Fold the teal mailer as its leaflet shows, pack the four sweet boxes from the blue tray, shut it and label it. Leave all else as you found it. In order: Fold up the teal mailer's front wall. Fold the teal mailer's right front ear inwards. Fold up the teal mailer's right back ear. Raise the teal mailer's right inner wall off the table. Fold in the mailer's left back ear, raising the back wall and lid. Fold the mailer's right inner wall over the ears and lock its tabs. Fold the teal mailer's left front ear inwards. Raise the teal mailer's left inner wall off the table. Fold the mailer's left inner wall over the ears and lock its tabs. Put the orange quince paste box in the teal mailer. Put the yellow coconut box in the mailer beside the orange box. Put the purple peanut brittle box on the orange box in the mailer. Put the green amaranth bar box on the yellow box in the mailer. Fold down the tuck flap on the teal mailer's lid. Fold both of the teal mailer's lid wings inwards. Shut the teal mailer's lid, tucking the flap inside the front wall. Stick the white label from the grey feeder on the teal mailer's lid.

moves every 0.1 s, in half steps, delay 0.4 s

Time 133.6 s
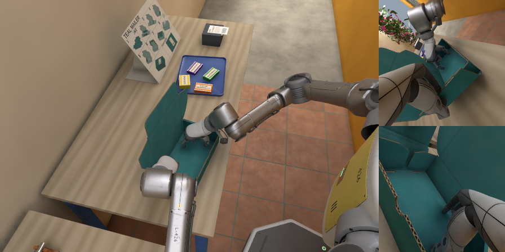C551 R501734411498599511400498499049t511506634i516596636m507547580r489544571e606687447 L473707358468594513459499409000t518459623i519441623m507451568r489453560e492679249

L508484468501480484500t499510500i499490500m500500505r500501504
L508500451502474481500r500500503
L508504449502472481500
Rt500501501i502506501 L506504452502472481500t500502500i500499500m500500501
L507504454502472481500
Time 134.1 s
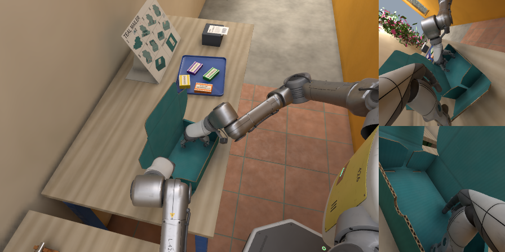C551 R501734411499599511400499499050t511506633i516596635m507547580r489544571e605687446 L473699353473595517463505407020t516474622i517424623m507453578r489456569e492675242

Rt500500501 L508504451502472481500
L508504451502472481500
L507506458502472481500
L505508464502472481500
Ri502507499 L501514477502474481500
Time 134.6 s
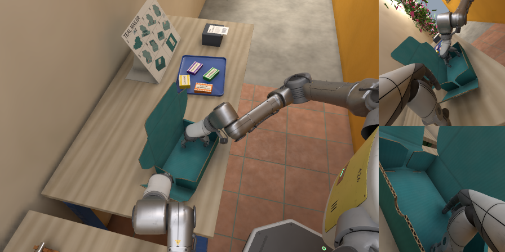C551 R501734411499599511400499499049t511506634i516596636m507547580r489544571e605687447 L476699339486598514490513401028t515480622i517418623m507453580r489456571e499676228

L500522488502474481500
L499526496502472481500e523532503
L498524500502474481500e522534508
L498516502502484489500
L501506504500494498500
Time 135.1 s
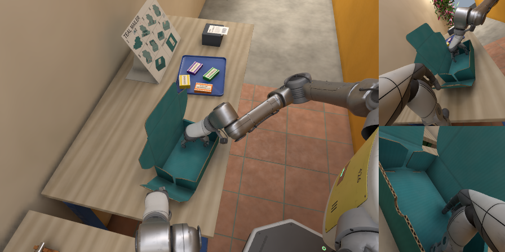C551 R501734411499599511400499499049t511506634i516596635m507547580r489544571e605687447 L478703328502599515521515403028t515480622i517418623m507453580r489456571e509679217

Ri502508500
hold
Rt500499500
hold
L498520500504500501500
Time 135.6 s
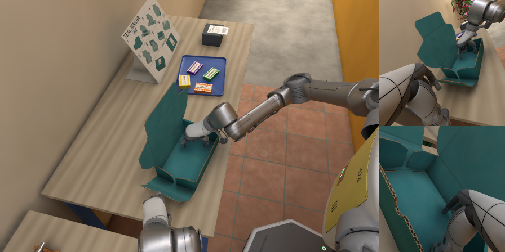C551 R501734411499599511400499499049t511506634i516596635m507547580r489544571e605686446 L478706328508598517535513407028t515480622i517418623m507453580r489456571e512684217

L495560495513500503500
Rt500499500 L502580508518500507500
L519562543516500507500
L531538571511502506500
L533520579509506506500
L526506568509514506500
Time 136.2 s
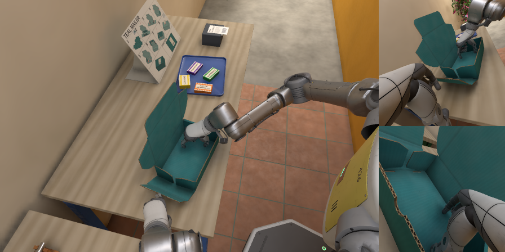C551 R501734411499599511400499499049t511506634i516596636m507547580r489544571e605687446 L477712328507597522535518408028t515480622i517418623m507453580r489456571e516688216

Ri501508499 L516492548509524506500
L509484535509524506500
L509482531509512506500i500500501
L515486532510496508500
Ri502509499 L521490534512480508500
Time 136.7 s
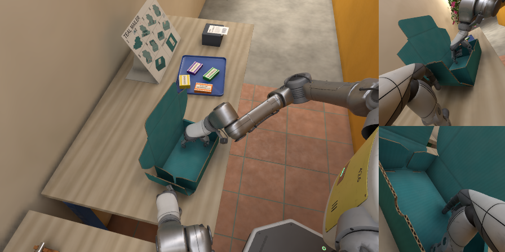C551 R501734411499599511400499499049t511506634i516596636m507547580r489544571e605687446 L484722344503594533528530409028t515480622i517418623m507453580r489456571e522701226

L524492538512476508500
Rt500500501i502509500 L522494545514484509500
Rt500499500 L518498547517498511500
Rt500500501i501506500 L515504544517514511500
Rt500499500i501505500 L510508539512526510500
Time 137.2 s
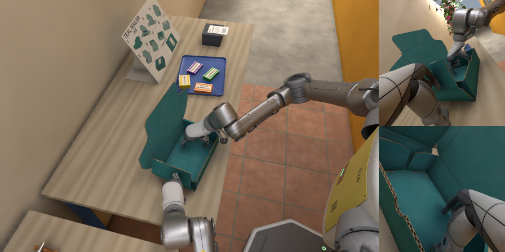C551 R501734411499599511400499499050t511506634i516596635m507547580r489544571e605686446 L487718353498591541522541411028t515480622i517419624m507453580r489456571e524705232

L507510535510532508500
Ri501503500 L502510530510536508500
L499512523508536507500i499497500e405420485
Rt500501500i501500500 L495512515504534507500t500498500i500501500
Ri501499500 L492510512498532509500i500504500
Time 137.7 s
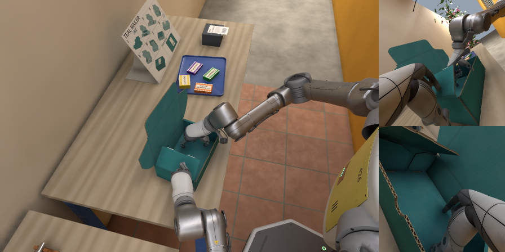C551 R501734411499599511400499498051t511506634i516599635m507547580r489544571e605686446 L492717364492584554515554417027t515480622i517420623m507453580r489456571e528711239

L491510508490532510500t500493499i501509499m500500497r500500497
Ri500497500 L491510506486532513500t500496500i501505500
Rt500502501i500496501 L493510506483524516500t500496500i501505499m500500496r500500497
Ri500495501 L499510504477512519500t500496500i501505499m500500497r500500498
Rt500503501 L503512504474502524500
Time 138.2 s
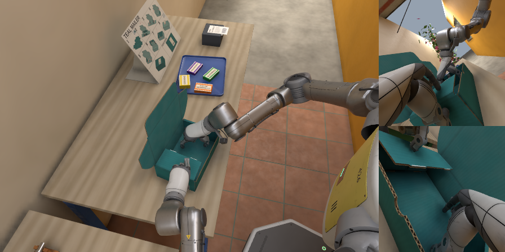C551 R501734411499599511400499498053t511505633i517601635m507547580r489544571e605686447 L492719370504581559484559421027t515479622i517419623m507453580r489456571e504689237

Ri501494501 L505512503475496526500t500497500i501505500
L503510504475494528500t500497500
Rt501504501i501492501 L503510504475496528500t500497500i500504500
L502510502475498526500t500496500i500504500
Ri501491500 L500510500476498523500i500504500
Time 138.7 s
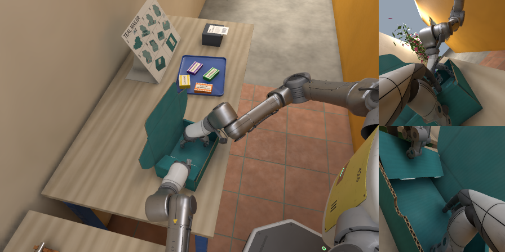C551 R500734411499599511400499498053t511505634i516600635m507547580r489544571e605686447 L490722370498590544462540417019t516474622i517425622m507453575r489456567e493678243

Ri501490500 L500508500479498519500t500496499
Ri501489500 L498504498488498509500t500496499i501505499r500499499
Rt501505500 L497504495495500503500t500496499i501505499m500500499
Ri500488501 L496504493t500497500
Ri500487501 L496504493500500500500t500498500i501506499
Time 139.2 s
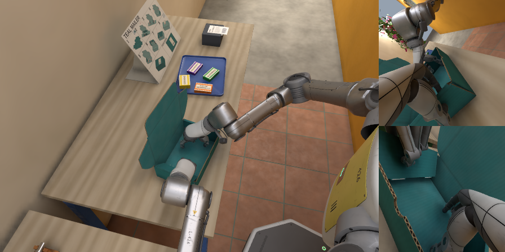C551 R500734411499599511400499498053t511505634i516600635m507547580r489544571e605686447 L490724369474594522459510410013t516471622i518429623m507453575r489456567e492680250

Ri500486502 L496504493t499498500i501506498
Rt501506501i501486502 L494504493t499499500
L494504493t499499500r500500499
Lt499499500
Lt500499499i501505498
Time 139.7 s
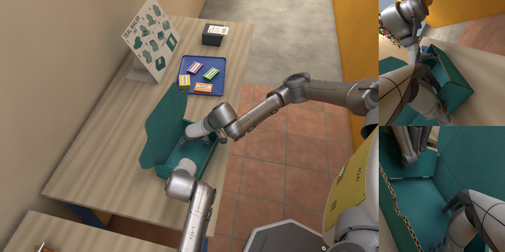C551 R501734411499599511400499498051t511505633i516598635m507547580r489544571e605686446 L489725369470594517459503409011t517468622i518429624m507452575r489455566e492680251

Ri502494500 Lt500499499m500501500r500500501
Ri502496500 L495504495505500497500i501505499
Ri502497500 L493498495515500493500t499501500i500503499m500501503r500501503
Ri502498500 L493494495524500487500t499503501i500501500m500501505r500501504
Ri502499501 L495496495532500485500t499504501i499499500m500501504r500501505
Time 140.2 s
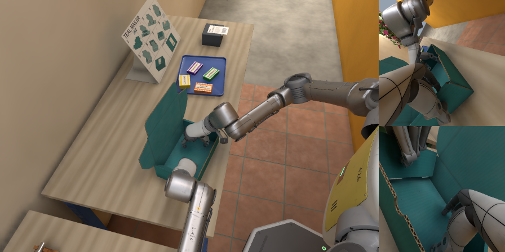C551 R501734411498599511400498499047t511506634i516591636m507547580r489544571e606687446 L489724368470594517459503409010t517466621i518429623m507452574r489455565e492679251

Ri502501501 L495500497528500488500t500499501i500501500m500500504
Rt501506500i502502501 L498508498515500493500t501496501i500501500m500500502
Ri503503501 L498514500
Ri503503500 L498522500t501495500i500501500
Ri503504501 L498528500498500500500t500495498i501506498m500500501r500500499
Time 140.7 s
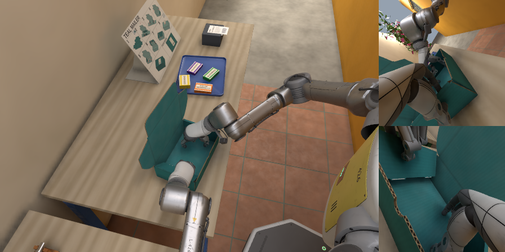C551 R501734411498599511400498499047t511506634i516591636m507547580r489544571e605687446 L489723368478591536460525412013t516469622i517427624m507453579r489457571e496682242

Rt501505501i503504501 L498534500494500501500m500501500r500500497
Ri503505501 L498540500490500502500t500495498m500501500
L500544500486500503500t500494499i501506499m500502500r500500497
Ri502506500 L500548498482500504500
Ri502506499 L499548496482498504500t501492498i501506498m501503502r500499498
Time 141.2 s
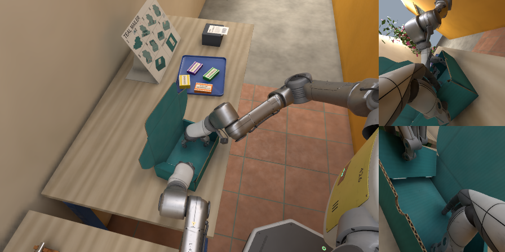C551 R501734411498599511400498499047t511507633i516592636m507547580r489544571e606687446 L489723369478590537460526412010t517466622i518427624m507451576r489457571e496682242

Rt500503500i502507499 L501550494482498504500
Ri502507499 L499552494485500505500t501490498i501506498m501503503r500499498
Rt500502500i502507500 L498552492490500502500t501490498i501506499r500499498
Ri502507500 Lt501488497i501506498m500502504r500499498
Rt500501501i502507500 L498548488t501487497m500502504r500500498
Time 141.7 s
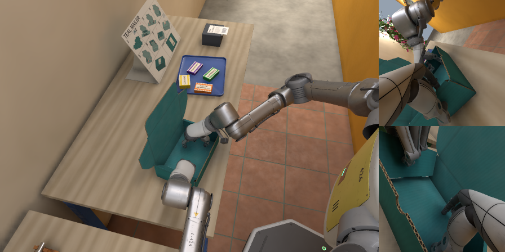C551 R501734412499599511400499499046t512508634i516594636m507547580r489544571e606687446 L489725369473593524459512410010t517467622i518431622m506449570r489456567e494682248

Rt500500501 L498548488502500498500t501487497i501506498m501502503r500500498
Ri502508500 Lt501486497i501507498
Lt501485496
Rt500499500 Lt501484496i501508497m501502502r500499499
Ri501508500 Lt501483496i501509497
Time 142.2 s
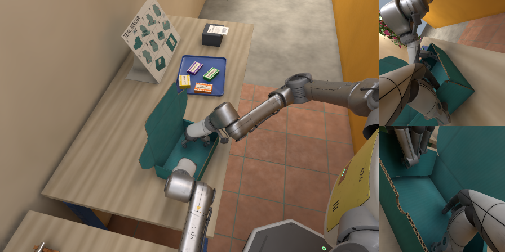C551 R502734412499599511400499499046t512509634i517595635m507547580r489544571e605687446 L489726370469594518459504409010t517468622i519433621m506450568r489455564e492681252

L497540486t502483495i502509496m501502501r500499498
Rt500499500 L497526486505500495500t502482495i502510496
Rt500498500 L497512486513500493500t502482495
Ri501505499 L497500486523500491500t502482494
Ri500503499 L497496486528500488500t502483494
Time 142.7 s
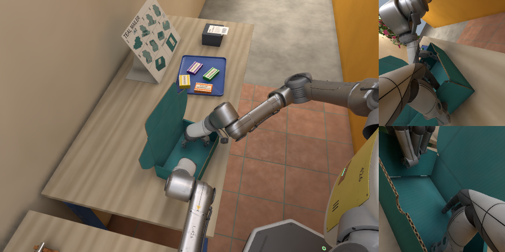C551 R501734411499599511400499498048t512508634i517597636m507547580r489544571e605687446 L489726370469594517459503409009t517467622i519434621m506449568r489454562e492681253

L498498488528500488500t502481493i502513494m500502500r500500499
Ri500502500 L499504494523500491500t501483494i502514494m500502499
Rt500501501i500502500 L500514498513502495500t501484494i502515493
Ri500501500 L500524498504502497500t501485495
Rt500501501 L500530500494500501500t501484495i503515493m500501500
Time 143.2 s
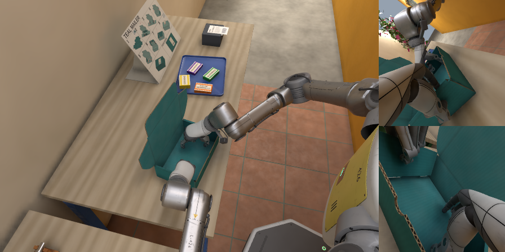C551 R501734411499599511400499498051t511506633i517599635m507547580r489544571e605687447 L489725368476593529460518410005t517463622i519433623m507450568r489454561e494682247

Ri500499501 L500538500488500502500t502484494
L500542502484500503500t502484495i503514494
Ri500498501 L502548502483500506500t501484495
Ri500497500 L502554500481500506500t501484495
Ri500496500 L502556500484500503500t501484495
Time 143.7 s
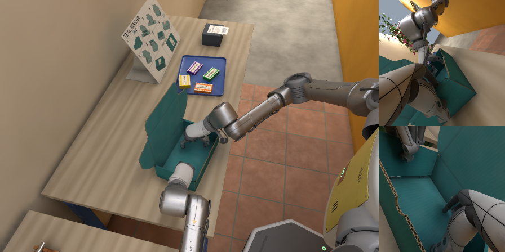C551 R501734411499599511400500498051t511507634i517600635m507547580r489544571e605686447 L489725368476591533460522411004t518463621i518434622m507450566r489454560e496683244

L502556498t501484495
Ri500495500 L501554496497502496500t502483495
Ri500494500 Lt502483495
Lt502483495i501509496
Ri500493501 Lt502483495
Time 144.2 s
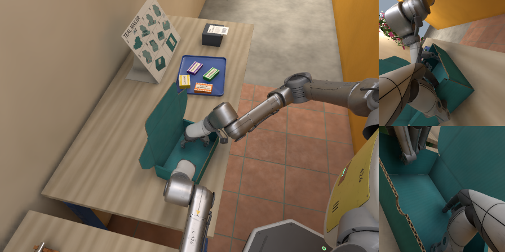C551 R501734411499599511400500498050t511507634i516600635m507547580r489544571e605686447 L488726369470593521460507409002t517463621i520438621m506451564r489454560e493682250

Rt500499500i500492501 Lt502483495
R505526505i500491501 L501546496t501483495
R505512505i500491501 L501530494t501483494
R505492505t501504497i500492500 L501516494505500495500t501483494
R505464505t502507494i500490496 L501504494513500493500t501483494
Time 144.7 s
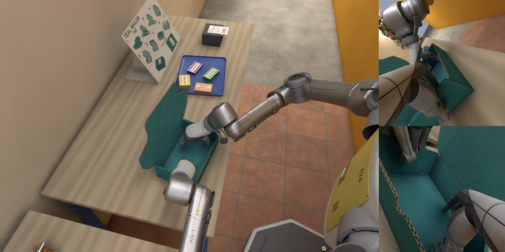C551 R501734411500599511400500498051t511507634i516600635m507547580r489544571e605686447 L488726369470593520459506409002t517464621i520439621m506451563r489454560e493681250

R504430501t502510490i500492492 L501498494521500492500t502483494
R502406498t502510491i500492490 L501498494523500491500t502483494
R496402489500496500500t501503495i500497495e472446522 L501504496517502492500t502483493i502510494
R487412476498488498500t500501498i500496496 L502512498509502496500t502484493
R473434461495478497500t500500499i500496498 L502520500502500500500t502484493
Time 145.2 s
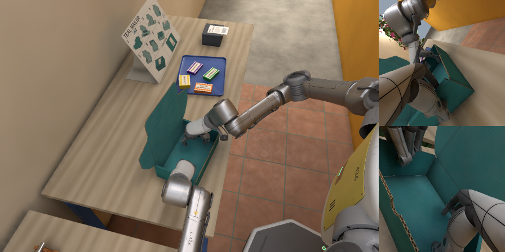C551 R501729412500599510400500498039t513513630i516589633m507547580r489544571e605685448 L488725369473593524459512409002t517463622i519438622m507450565r489454560e493681248

R462470447495470497500 L502526502494500501500t501484493
R456494438496466499500t500503500i500496500 L502532502488500502500t501483494
R454504436494466499500t501504500i501495500 L502538502484500503500t501483494i501509495
R454506436493466497500i501495500 L502540502486500503500t501483494
R452506436494464499500i501495500 Lt501484494
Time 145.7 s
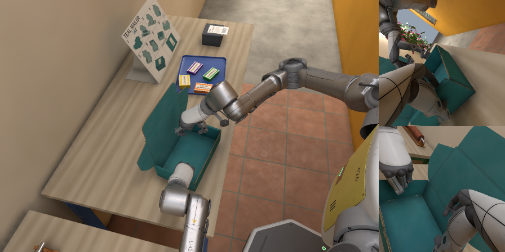C551 R497707405499600509401501486029t514518622i517581623m507547580r489544571e597672452 L488725368476592532460520411002t518463622i520438622m507450565r489454560e496683243

R452506436494464499500t500504500i500495500 Lt502483494
R454506436494466499500i500495500 L501538496500502498500t502483494
R457510442494468499500t501504500i501495500 Lt502483494
R465520452496474499500t501504500i501495500 Lt502483494
R477528468498482500500t501505500i501495500 Lt502483494
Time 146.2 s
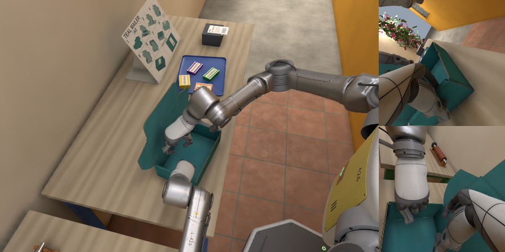C551 R485707387499600504411501455022t515523622i518574624m507547580r489544571e582669445 L488726369472593523459510409002t518463622i519439621m507451564r489454560e493681248

R489534488498492500500t501504500i500495500 Lt501483494
R498528500t501504500i500495500 Lt501484494
Rt501504500i500495500 Lt501484494
R500508502t501504500i501495500 Lt501483494
R500510500t501504500i501495500 Lt501483495
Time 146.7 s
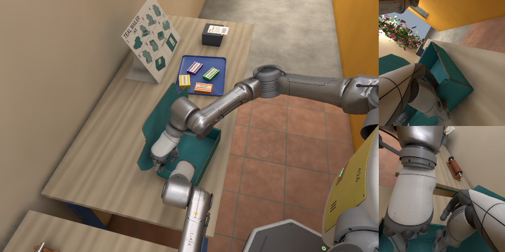C551 R475712374500600501424501435011t516529622i519566624m507547580r489544571e569667436 L488726368472593523459510409001t518463621i519439620m507451564r489454560e493681248

R500514500t501504501i501495500 Lt501483495
R500516502t500504501i500495500 Lt501483494
R501520504t501505500 Lt501483494
R503524505t501506500 Lt501483494
R505526505t501506500 Lt502483494
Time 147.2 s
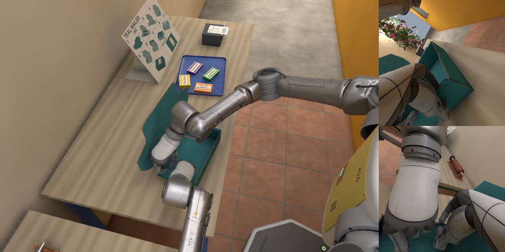C551 R475716374500600500424500435002t517535622i520559624m507547580r489544571e569669435 L488726368472593523459510409001t518463621i519439620m507451563r489454560e493681248

R505522505t501505500 Lt502483494
Rt500503498i500499500 Lt502483494
Rt500505497i500497499m500500498r500500498 Lt502483494
Rt501506497m500500497r500500497 Lt501483495
Ri500497501r500500497 Lt501483495
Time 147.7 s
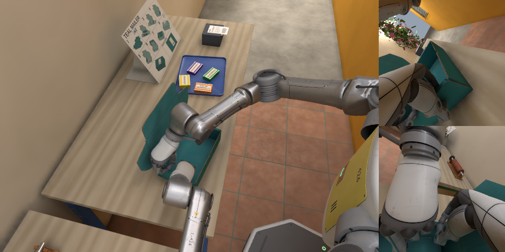C551 R475717374499600499424499435000t518542623i520555622m507547580r489544571e569670434 L488726368471593522459509409001t518463621i520442620m507450565r489454560e493681248

Rt500505499m500500498 Lt501483495
R505508503r500500499 Lt502483494
R505496503m500500499 Lt502483494
R503490504i500499500 Lt502483494
R500496502t500500499i500503500m500500501r500500501 Lt502483494
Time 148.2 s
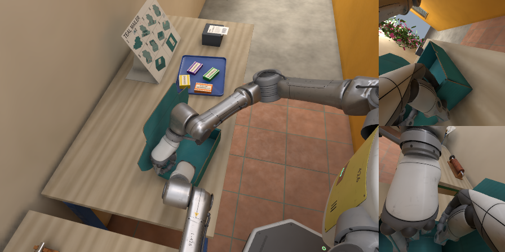C551 R475718374500600499424499435000t518542622i520555621m507547577r489544568e569671434 L488727368472593522459509409001t518463621i520442620m507450565r489454560e493682248

R500488502498500502500t500499500i499504501m500500502r500500503 L502526502t501491498i501503499m500500502
R506456511t499495500i499508502m500500502r500500504 L504520501500500498500t500499500i500501500m500500501
R523438530500498500500t499492500i499510501m500500502e514460536 L504512501498500498500t500501500i500499500
R545452558500496498500t498489500i498512500m500500502r500500501 L502500502
R561474579500494498500t498489500i498511500 L502488500500500500500t500501500i500498500
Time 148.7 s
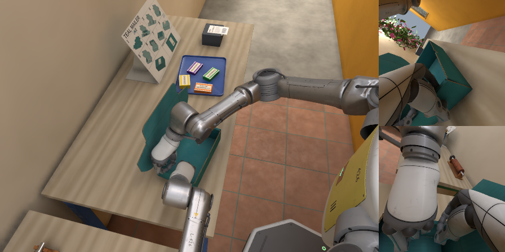C551 R475717374500600500424500435000t518542622i520557622m507547577r489544568e569670434 L488727368472593523459509409001t518463621i520442620m507450565r489454560e493682248

R569482586500494500500t498489500i498511500 L502476500500500502500
R571486585500494500500t498489500i499511500 L504464499496500503500t499504500i499494501m500501501r500501501
R571488585500494498500t499492500 L504454501495500503500t499508500i498489502m500502507r500502505
R571490585t499495500 L502444502493500504500t498511500i497485502m500502509r500501506
R574490581 L502434502491500504500t498512501i498485502m500499508r500501506
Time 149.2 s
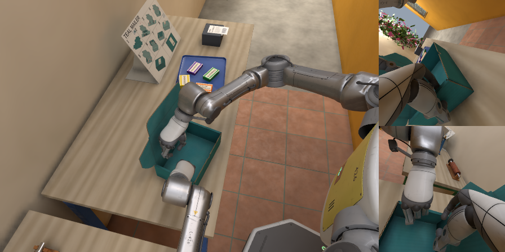C551 R487705390499600500427499432016t516528622i517574624m507547580r489544572e582662449 L488724368472594521459508409004t517465622i520440620m507450566r489454560e492680248

R581492575502502498500 L500438490492496500500m500500507r500501506
R588492567502508498500 L493454469494486491500i499494501m500501505r500501505
R592490558500512498500 L487472448497476484500t500501500m500501504
R595490554500514498500e605466525 L485484438498472480500
R595490554500514498500 L483492436498472480500
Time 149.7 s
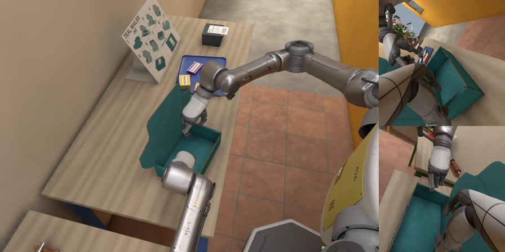C551 R504702410499600500428499430028t515520622i517582624m507547580r489544572e600658459 L488711368469594515459501409025t515478622i517422623m507452575r489456567e488673251

R593490554500514498500 L480494435496470480500
R586492551500514498500 L482496434495470478500
R576492543500514498500 L483496436496470480500
R565494536500512498500 L481496439496472482500
R553496530500508500500 L484496444497476484500
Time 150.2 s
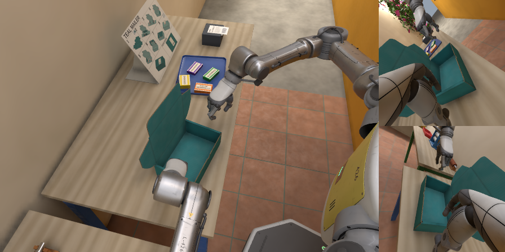C551 R529699426499600500420499439029t515520622i517582624m507547580r489544572e629650467 L485705353482598506482503402028t515480622i516418624m507453580r489456571e488666240

R537496521500506500500 L489496459498482488500
R518498508 L496498480499492494500
hold
hold
hold
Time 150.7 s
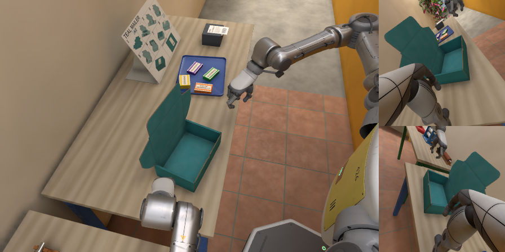C551 R547698437499600500414499448029t515520622i517582624m507547580r489544572e652638467 L480704337498600501508501400028t515480622i516418624m507453580r489456571e493660225

L502498500
hold
R504498499 L504498497
R504498499
L502498498
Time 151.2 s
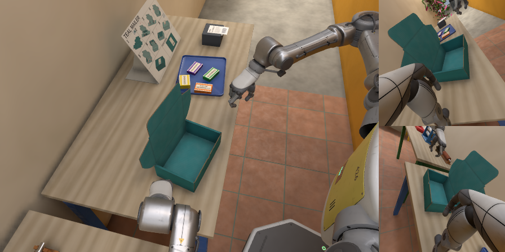C551 R548698438500600500414500449029t515520622i517582624m507547580r489544572e655636466 L480704335500600500510500400028t515480622i516418624m507453580r489456571e494659223

hold
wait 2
B506502501
B518505502
B530509503
B539511504
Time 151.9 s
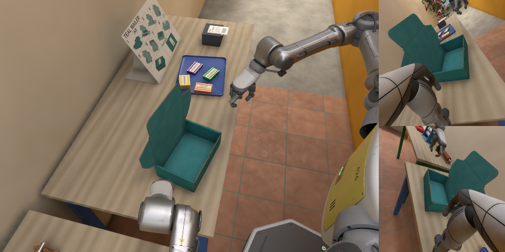C551 R548698438500600500414500449029t515520622i517582624m507547580r489544572e655636466 L480704335500600500510500400028t515480622i516418624m507453580r489456571e494659223

B542512505
R502498498 B539511505
B529508503
B515504501
hold
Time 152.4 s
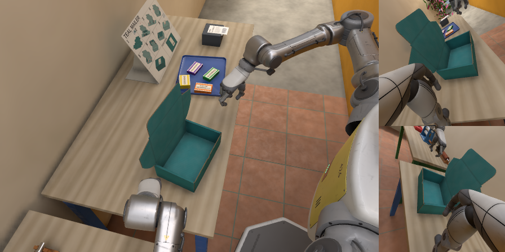C551 R536698440500600500414499448029t515520622i517582624m507547580r489544572e642636470 L468704337500600500511500401028t515480622i516418624m507453580r489456571e483659225

hold
hold
L496502501
hold
hold
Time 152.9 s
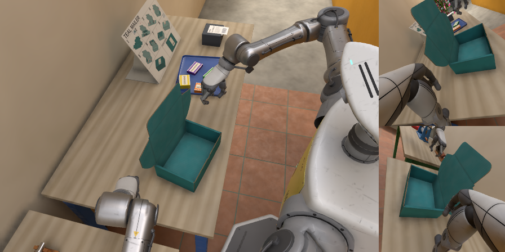C551 R521698443500600500415500447029t515520622i517582624m507547580r489544572e628635473 L455704339500600500511500401028t515480622i516418624m507453580r489456571e471659226

hold
hold
Rt500499501i500502502m500500502
Rt498494507i501509508m499502515r500499506
Rt496483511i503520511m498516538r499503530
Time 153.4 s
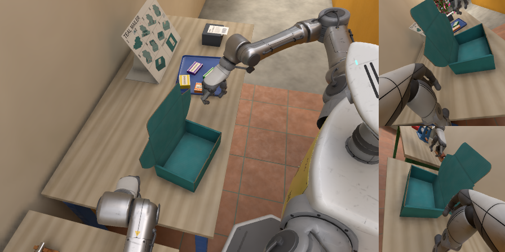C551 R521698443500600500415500447029t515520622i517582624m507547580r489544572e628636473 L455704339500600500512500401028t515480622i516418624m507453580r489456571e471659227

Rt495477510i504522509m499549550r497533555
Rt496478504i506516504m500561538r498563551
Ri505506500m501548515r498559527
Rt499493498i504505499r502534504
Rm501507499r502516498
